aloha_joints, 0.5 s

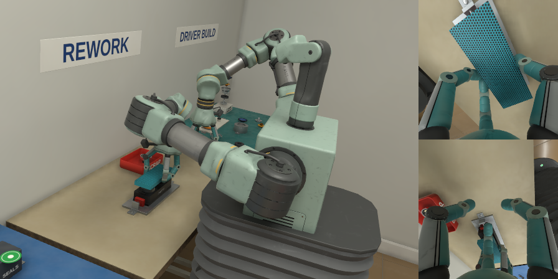R joints -27 131 14 125 -86 65 80, 373 -351 133, 0 0 -100, -59 81 0, 51, tips 0 -33 147, 29 16 147, -29 17 147. L joints 98 -14 -101 78 -116 106 53, 427 -146 77, 6 15 -99, 99 -9 5, 42, tips 0 54 146, 8 -14 141, -8 -14 141. Torso joints 292. Base. Camera -19 985 689, 24 -90 -35, -94 -31 14
[1.716, -0.252, -1.762, 1.369, -2.032, 1.848, 0.928, 0.29, 0.000, 0.054, 0.146, 0.008, -0.014, 0.141, -0.008, -0.014, 0.141, -0.477, 2.293, 0.239, 2.185, -1.493, 1.127, 1.388, 0.36, 0.000, -0.033, 0.147, 0.029, 0.016, 0.147, -0.029, 0.017, 0.147, 0.292, 0.000, 0.000, 0.000]

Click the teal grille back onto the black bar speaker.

[1.709, -0.263, -1.767, 1.358, -2.039, 1.843, 0.935, 0.19, 0.000, 0.031, 0.144, 0.007, -0.002, 0.138, -0.007, -0.003, 0.138, -0.477, 2.293, 0.238, 2.185, -1.492, 1.127, 1.388, 0.36, 0.000, -0.033, 0.147, 0.028, 0.016, 0.147, -0.029, 0.016, 0.147, 0.292, 0.000, 0.000, -0.001]
